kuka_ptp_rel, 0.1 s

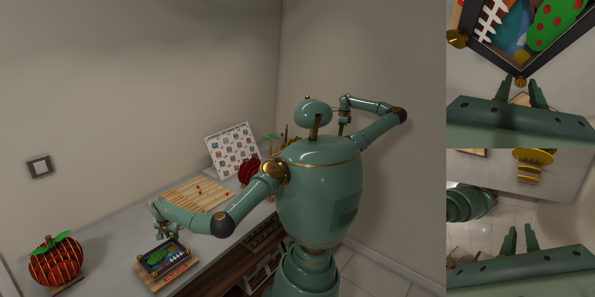R joints 44 119 -28 112 -100 109 -66, 315 -512 289, 0 0 -100, 61 -79 0, 18. L joints 121 116 -115 89 125 -96 134, 266 635 71, 17 -20 -96, 76 65 0, 34. Torso joints 278. Base. Camera -654 886 952, 78 -45 -44, -51 -86 -2

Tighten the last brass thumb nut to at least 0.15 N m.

R: PTP_REL {A1 0.04, A2 -0.07, A3 -0.15, A4 0.07, A5 -0.05, A6 -0.11, A7 0.10}
L: PTP_REL {A1 -0.54, A2 -0.84, A3 -0.14, A4 2.03, A5 -3.34, A6 -0.99, A7 3.80}
SET_torso({t1 0.9})
